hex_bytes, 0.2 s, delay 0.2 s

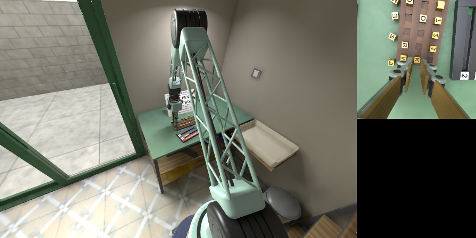R -31 742 843, 1 100 -1, 44 -1 -90, 19. Base. Camera 804, 0 64 77, 100 0 0

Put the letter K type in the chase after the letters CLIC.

808804837800800800E47800800800
